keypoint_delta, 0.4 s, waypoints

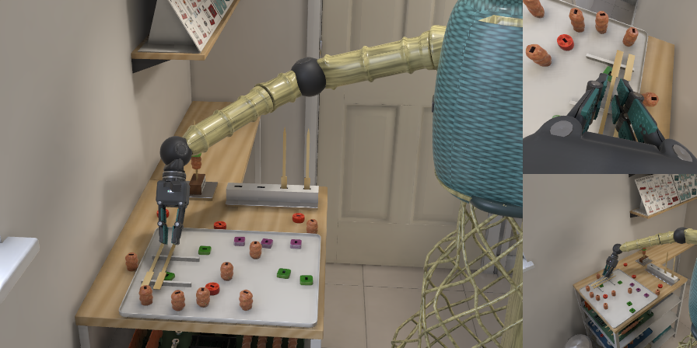R -245 959 1627, -5 80 -60, -100 1 9, 19. Base. Camera 1049, 0 43 90, 100 0 0

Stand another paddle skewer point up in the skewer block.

R490507494497491488497490489
